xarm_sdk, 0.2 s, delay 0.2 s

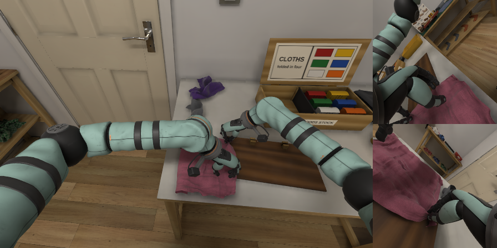R 587 -109 24, 0 0 -100, 23 97 0, 0, tips 12 34 105, 18 42 106, 2 40 105. L 422 -81 64, 0 0 -100, -4 100 0, 26, tips 13 -20 104, 18 -58 105, 4 -59 105. Base. Head 5 38. Camera 159 7 564, 68 7 -73, 9 -100 -1
right.set_servo_cartesian([586.6, -108.9, 24.1, 180.0, 0.0, 166.8])
right.set_gripper_position(0)
right.move_thumb(12.2, 34.3, 104.8)
right.move_index(18.1, 42.0, 105.5)
right.move_middle(1.8, 40.1, 104.6)
left.set_servo_cartesian([422.3, -80.9, 64.4, 179.8, 0.0, -177.6])
left.set_gripper_position(272)
left.move_thumb(12.7, -20.0, 104.3)
left.move_index(17.8, -58.3, 105.1)
left.move_middle(3.5, -58.5, 105.0)
base.move(0.0, 0.0, 0.0)
head.move(5.0, 38.1)

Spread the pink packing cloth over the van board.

right.set_servo_cartesian([586.7, -108.6, 24.1, 180.0, 0.0, 166.8])
right.move_thumb(16.4, 62.8, 90.0)
right.move_index(15.2, 21.2, 94.5)
right.move_middle(3.8, 33.4, 100.9)
left.set_servo_cartesian([408.2, -100.6, 37.9, 179.7, -0.2, -178.4])
left.set_gripper_position(274)
left.move_thumb(12.9, -20.3, 104.4)
left.move_index(17.7, -58.4, 105.1)
left.move_middle(3.5, -58.7, 105.0)
base.move(0.0, 0.1, 0.0)
